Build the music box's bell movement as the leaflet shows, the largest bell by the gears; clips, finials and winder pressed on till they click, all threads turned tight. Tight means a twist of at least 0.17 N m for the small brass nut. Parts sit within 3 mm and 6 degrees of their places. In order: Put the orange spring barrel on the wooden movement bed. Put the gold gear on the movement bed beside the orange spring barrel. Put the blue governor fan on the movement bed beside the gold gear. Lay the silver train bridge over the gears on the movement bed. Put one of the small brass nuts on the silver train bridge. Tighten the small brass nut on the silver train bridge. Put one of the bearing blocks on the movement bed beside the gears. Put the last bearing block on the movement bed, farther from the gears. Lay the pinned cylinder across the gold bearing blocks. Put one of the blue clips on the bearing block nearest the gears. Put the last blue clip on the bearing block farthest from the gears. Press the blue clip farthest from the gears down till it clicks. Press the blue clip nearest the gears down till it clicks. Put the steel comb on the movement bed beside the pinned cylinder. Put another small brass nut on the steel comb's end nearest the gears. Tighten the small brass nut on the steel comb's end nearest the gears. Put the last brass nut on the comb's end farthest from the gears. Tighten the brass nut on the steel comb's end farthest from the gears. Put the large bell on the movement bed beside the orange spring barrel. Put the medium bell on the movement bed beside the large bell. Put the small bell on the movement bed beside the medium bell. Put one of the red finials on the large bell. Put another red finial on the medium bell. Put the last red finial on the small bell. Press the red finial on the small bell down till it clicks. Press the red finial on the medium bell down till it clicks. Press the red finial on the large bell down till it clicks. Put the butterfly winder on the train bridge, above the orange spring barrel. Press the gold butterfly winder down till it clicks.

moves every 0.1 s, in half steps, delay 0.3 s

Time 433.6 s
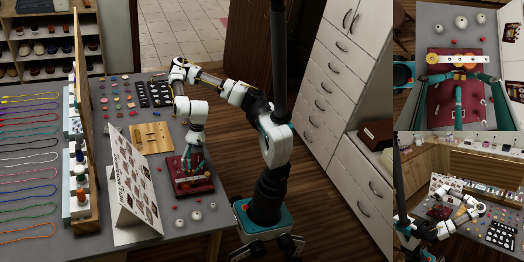C542 R510788504494595468403502526034t500482702i517516701m474515699e494725612

R506500498
R506502498e502502506
R504502498
R504502500
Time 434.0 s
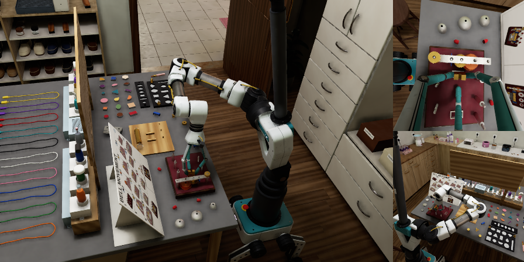C542 R511788504496595468402502518034t500482702i517516701m474515699e494725612

R503502503
R504500500506500499500
R504498494519500498500
R503496486531500496500
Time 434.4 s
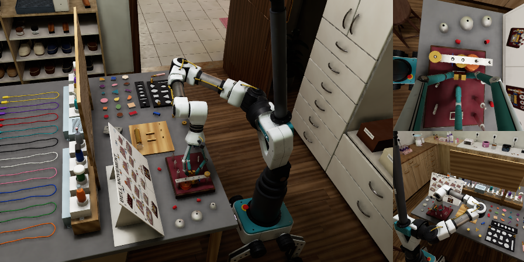C542 R511789504496595468401502517034t500482702i517516701m474515699e494725612

R501498482537500495500
R500500485531500496500
R502504488519500498500
R502504495
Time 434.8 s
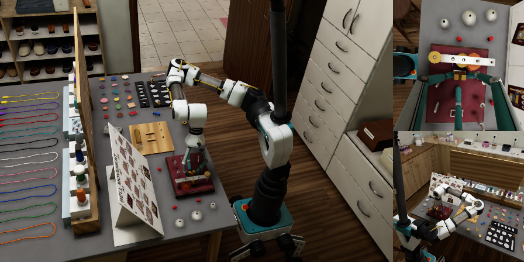C542 R511789504498598479402501517034t500482702i517516701m474515699e492723606

hold
hold
hold
Rt500489499i507504500
